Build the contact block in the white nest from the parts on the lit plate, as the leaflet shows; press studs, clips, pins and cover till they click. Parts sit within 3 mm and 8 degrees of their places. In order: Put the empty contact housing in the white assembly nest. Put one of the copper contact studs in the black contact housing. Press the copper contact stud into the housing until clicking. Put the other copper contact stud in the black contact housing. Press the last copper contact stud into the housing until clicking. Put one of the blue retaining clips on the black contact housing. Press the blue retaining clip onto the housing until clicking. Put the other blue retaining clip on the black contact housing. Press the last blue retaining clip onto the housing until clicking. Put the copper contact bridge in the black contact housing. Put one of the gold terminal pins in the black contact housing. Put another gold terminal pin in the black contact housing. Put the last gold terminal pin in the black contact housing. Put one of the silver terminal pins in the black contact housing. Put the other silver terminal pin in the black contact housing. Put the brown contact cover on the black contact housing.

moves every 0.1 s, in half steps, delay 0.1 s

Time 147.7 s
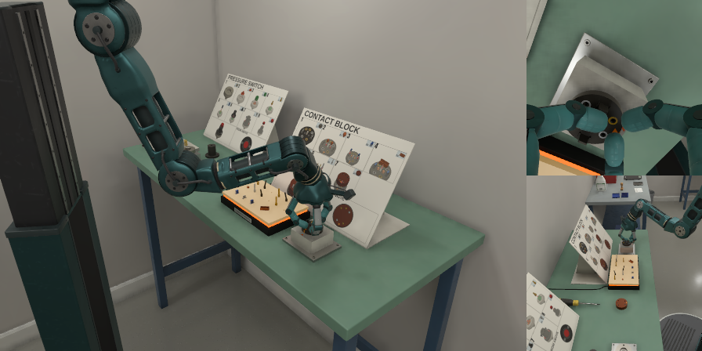C527 R530652473500600500422501438015t500485634i514508636m486508636e451606464

R498518499
R498518499t500497504
R496516499499502502500t500496505
Rt500496506
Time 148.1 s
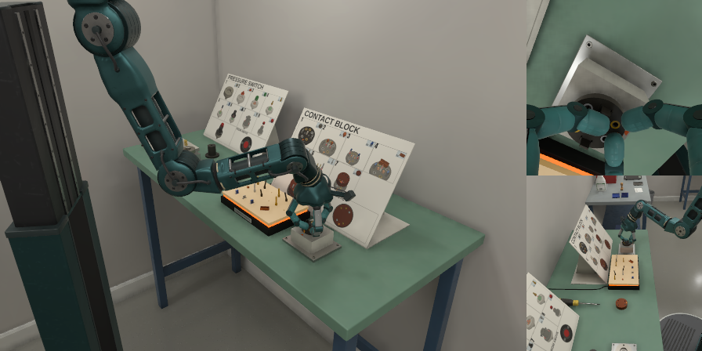C527 R530653473501600501422501438015t500486633i514508636m486508636e450606464

Rt500495507
Rt500497505
R497508497t500497503i498499499m503498498
R497500497t500499501i496498497m505497497
R498490499
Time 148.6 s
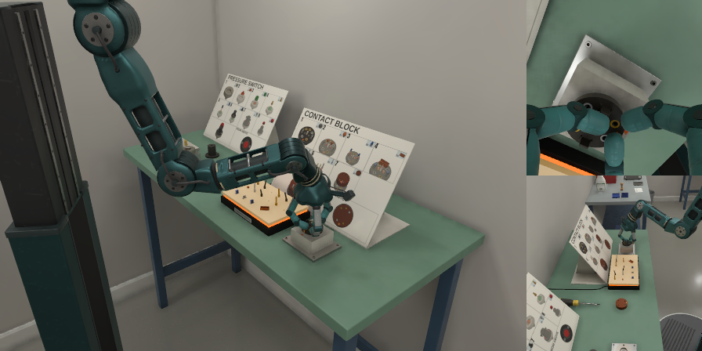C527 R529652473501600500421501438013t500485634i513507635m488507635e450607464

R498480500t500499502i501501501m498501501
R497474505500496500500t500499502
R491474513500492500500
R476482537500484500500
